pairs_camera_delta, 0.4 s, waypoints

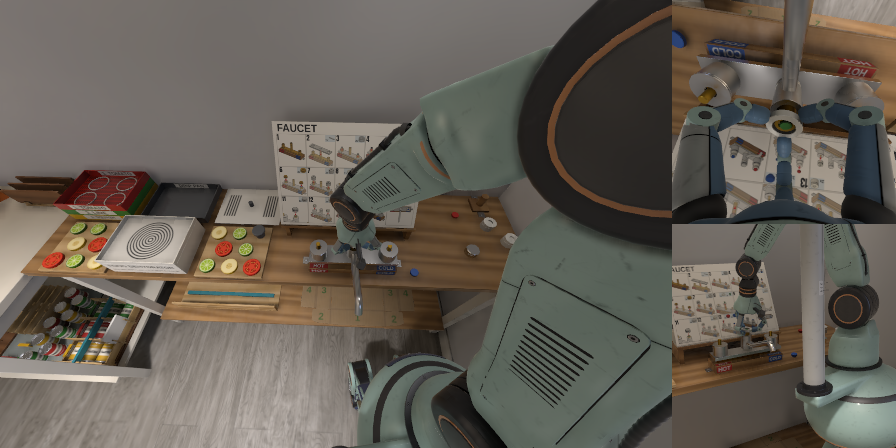R 53 51 649, 6 40 92, -91 -36 22, 35, tips 0 -25 132, 22 13 133, -22 13 133. Base. Camera 689, 0 -57 -82

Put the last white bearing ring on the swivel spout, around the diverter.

position x=-2 y=-2 z=+2 grip=-15 thumb thumb_x=+0 thumb_y=+2 thumb_z=-1 index index_x=-5 index_y=-2 index_z=-2 middle middle_x=+4 middle_y=-3 middle_z=-2 | base forward=+0 left=+0 turn_left=+0.0
